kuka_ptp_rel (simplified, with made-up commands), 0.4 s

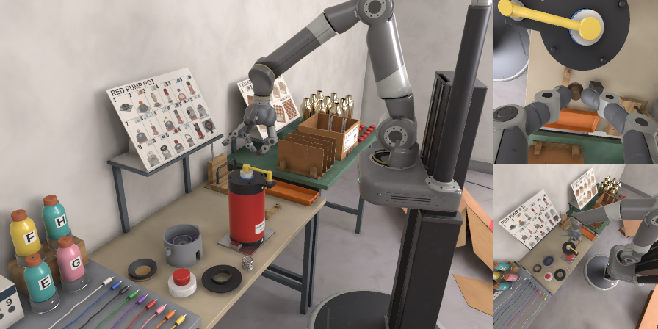R joints 11 11 5 118 -16 56 -8, 521 -46 349, 7 -1 -100, 98 -19 7, 10, tips 0 -17 176, 30 120 161, 0 16 178, -30 116 164. Torso joints 781. Base. Camera 287 1308 930, 18 -89 -42, -98 -20 -1

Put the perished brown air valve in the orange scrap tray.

PTP_REL {A1 8.01, A2 0.73, A3 -3.90, A4 4.53, A5 3.92, A6 -6.32, A7 -11.32}
GRIP(7.0)
